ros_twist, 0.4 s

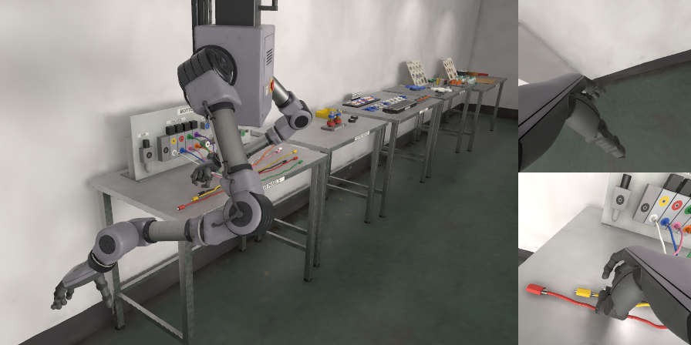R 242 -407 49, 18 30 -93, 79 -61 -4, 11, tips 15 28 108, 22 64 110, 5 44 74, -11 40 66, -27 37 60. L 311 392 64, 0 0 -100, -100 0 0, 96, tips 15 12 123, 26 -105 124, 5 -106 125, -16 -106 122, -40 -102 103. Base. Camera -229 1215 764, 12 -93 -36, -99 -14 2

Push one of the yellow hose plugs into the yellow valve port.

right_twist: {linear: {x: 0.013, y: 0.023, z: -0.095}, angular: {x: 0.00, y: 0.00, z: -0.02}}
right_gripper: {position: 0.011}
right_thumb: {thumb_x: 0.000, thumb_y: 0.000, thumb_z: 0.000}
right_index: {index_x: 0.000, index_y: 0.000, index_z: 0.000}
right_middle: {middle_x: 0.000, middle_y: 0.000, middle_z: 0.000}
right_ring: {ring_x: 0.000, ring_y: 0.000, ring_z: 0.000}
right_little: {little_x: 0.000, little_y: 0.000, little_z: 0.000}
left_twist: {linear: {x: 0.000, y: 0.000, z: 0.000}, angular: {x: 0.00, y: 0.00, z: 0.00}}
left_gripper: {position: 0.096}
left_thumb: {thumb_x: 0.000, thumb_y: 0.000, thumb_z: 0.000}
left_index: {index_x: 0.000, index_y: 0.000, index_z: 0.000}
left_middle: {middle_x: 0.000, middle_y: 0.000, middle_z: 0.000}
left_ring: {ring_x: 0.000, ring_y: 0.000, ring_z: 0.000}
left_little: {little_x: 0.000, little_y: 0.000, little_z: 0.000}
cmd_vel: {linear: {x: 0.000, y: 0.000}, angular: {z: 0.000}}
